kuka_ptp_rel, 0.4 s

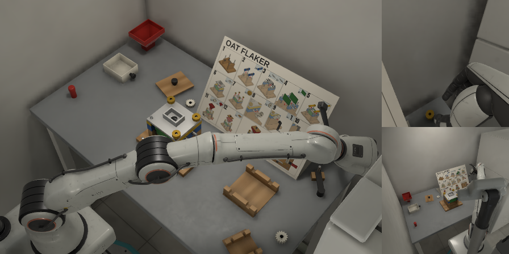R joints 41 57 39 9 49 -1, 804 -508 945, 39 28 -88, 59 -81 0, 21, tips 21 37 177, 22 96 178, 9 62 106, -14 57 94, -30 55 85. Torso joints 418. Base. Camera -110 -724 2101, 45 43 -78, 67 -74 -2

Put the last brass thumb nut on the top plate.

PTP_REL {A1 -0.96, A2 1.29, A3 2.58, A4 2.26, A5 -5.11, A6 2.11}
